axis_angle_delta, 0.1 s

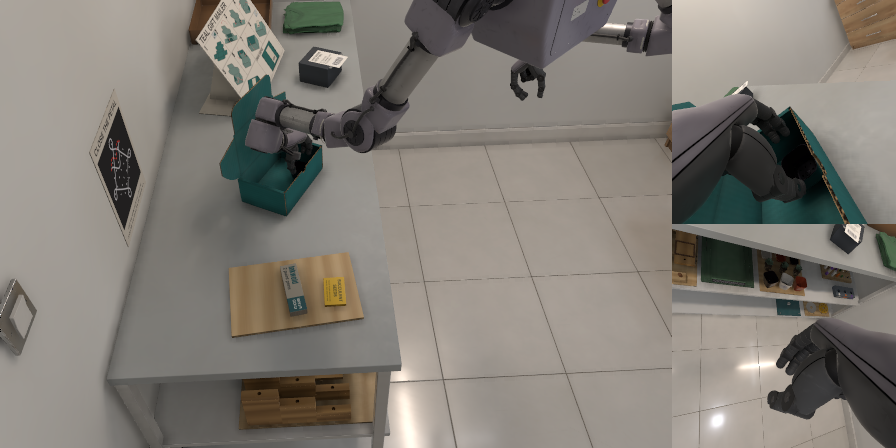R 123 -319 199, -42 -7 -90, 89 16 -43, 31, tips 15 24 124, 23 70 125, 5 69 125, -11 40 66, -27 38 59. L 487 217 70, 7 -18 -98, -33 93 -19, 60, tips 15 -9 125, 24 -84 126, 5 -84 125, -11 -40 66, -27 -38 59. Base. Camera -487 1005 1110, 50 -48 -72, -70 -72 -2

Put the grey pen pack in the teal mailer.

right position: 0.0 0.0 0.0; gripper: 3.1; thumb: 0.0 -0.1 0.0; index: 0.0 0.0 0.0; middle: 0.0 0.0 0.0; ring: 0.0 0.0 0.0; little: 0.0 0.0 0.0
left position: -0.3 0.2 3.9; rotation: -0.97 0.23 0.09 0.2; gripper: 6.0; thumb: 0.0 0.0 0.0; index: 0.0 0.0 0.0; middle: 0.0 0.0 0.0; ring: 0.0 -0.1 -0.1; little: 0.0 0.0 0.0
base: 0.0 0.0 0.0
